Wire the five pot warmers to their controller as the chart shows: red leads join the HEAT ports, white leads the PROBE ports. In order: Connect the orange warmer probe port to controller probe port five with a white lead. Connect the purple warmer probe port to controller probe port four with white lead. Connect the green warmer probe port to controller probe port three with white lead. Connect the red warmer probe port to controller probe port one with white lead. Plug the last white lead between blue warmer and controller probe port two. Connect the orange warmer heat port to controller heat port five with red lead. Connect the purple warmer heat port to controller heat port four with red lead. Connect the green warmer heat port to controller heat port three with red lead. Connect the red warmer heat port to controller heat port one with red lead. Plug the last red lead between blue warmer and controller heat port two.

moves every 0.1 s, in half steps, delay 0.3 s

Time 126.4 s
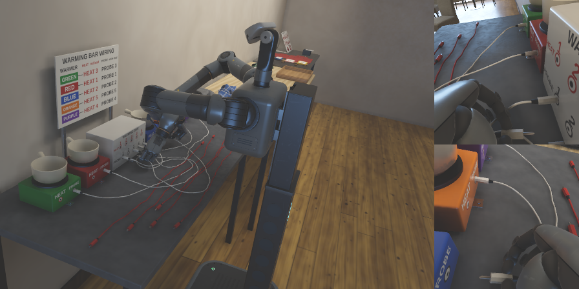C524 R465698688455589495561535571000t516535607i525554609m506545563r486543555e525594712 L440697621459590515503485599000t516466608i525446609m506455563r486457556e457606568

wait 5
R487500503497502493500 L489496504497492493500
R474500509495504487500 L478496510495484487500
R469500512495504485500 L473498513495482485500
R469500512495504485500 L471498510495484487500t505487494i499512492
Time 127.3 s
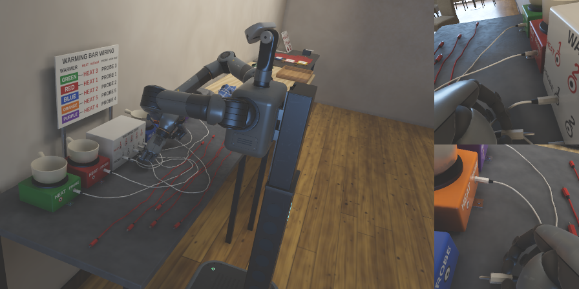C524 R464698688457590494562534571000t516535607i525554609m506545563r486543555e524594711 L439697621460591513500486599000t516466608i525446609m506455563r486457556e457607569

R476500509 L478498508498492491500
R482498507t505513494i499488492r500500501 L485498505t505488494i499511492
Rt505512494i499489492 L493498503i499511493
Ri499489493 L498498502
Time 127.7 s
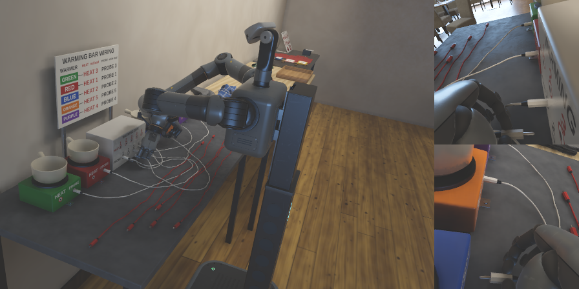C524 R458699690466594492567530568000t516535607i525554609m506545563r486543555e520597709 L434697623468595506488490599000t516466608i525446609m506455563r486457556e458610572

R500500500
hold
hold
hold
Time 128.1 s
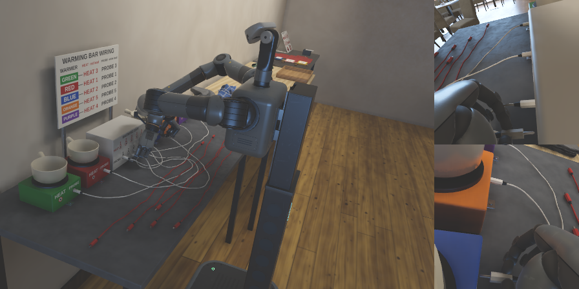C524 R457699691466594492567530568000t517535608i525555609m506545563r486543556e519597708 L432697623469595506488490599000t516466608i525446609m506455563r486457556e459610572

R500500500500496500500 L502500498500504502500
R500500500500492502500 L502500498502510502500
R502500500499490504500 L502500498502512502500
R502498500500490502500 L502500498502510502500
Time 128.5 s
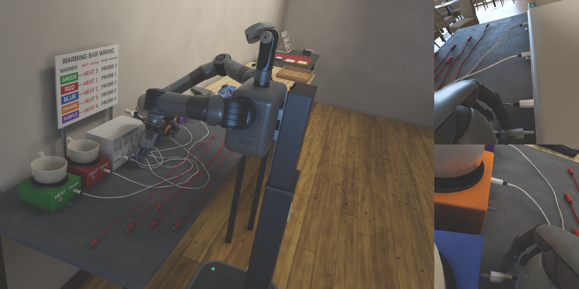C524 R456699691466594492567530568000t517535608i525555609m506545563r486543556e520597709 L432697623468595506489490599000t516466608i525446609m506455563r486457556e459610572

L500500498502506502500
hold
hold
hold
